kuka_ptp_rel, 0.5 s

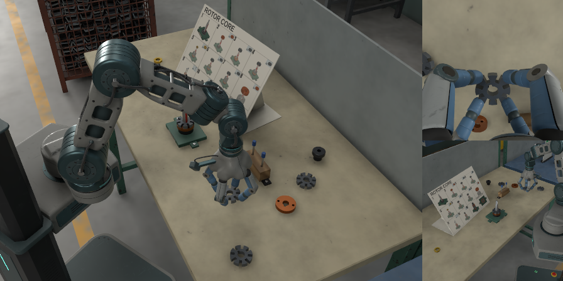R joints 109 -59 17 112 0 51 -60, 240 -431 72, 1 -1 -100, 98 18 0, 51, tips 0 -35 156, 35 0 156, 0 35 157, -35 0 156. Torso joints 594. Base. Camera -470 -881 1024, 60 43 -67, 58 -81 0

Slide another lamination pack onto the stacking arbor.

PTP_REL {A1 -8.80, A2 -11.94, A3 -12.46, A4 5.44, A5 0.31, A6 7.17, A7 -9.21}
GRIP(35.9)
